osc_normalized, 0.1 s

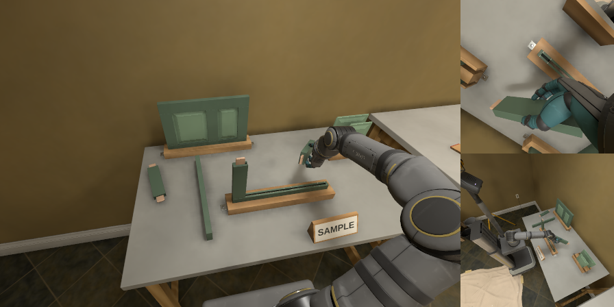R 540 -239 147, 92 -10 -38, -37 8 -92, 35, tips 14 14 105, 19 61 105, 4 62 105. Base. Camera 27 149 662, 73 -13 -67, -18 -98 0

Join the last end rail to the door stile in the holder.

[-0.035, -0.014, 0.022, 0.099, -0.002, -0.055, 0.50, 0.000, 0.000, 0.000, 0.000, 0.000, 0.000, 0.000, 0.000, 0.000, 0.000, 0.000, 0.000]
